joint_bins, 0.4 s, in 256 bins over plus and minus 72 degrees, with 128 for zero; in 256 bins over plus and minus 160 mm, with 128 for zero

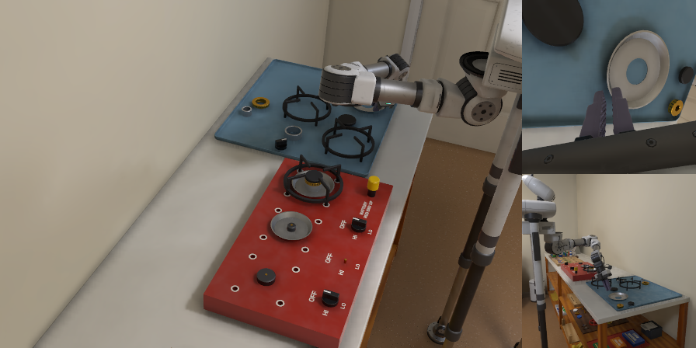R joints -26 96 105 137 121 60 -151, 534 -298 52, 23 -39 -89, 44 -77 45, 10. Torso joints 636. Base. Camera 280 1518 1164, 26 -74 -62, -93 -36 4

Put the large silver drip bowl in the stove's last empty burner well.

131 124 132 124 133 127 128 23 128 128 128 128
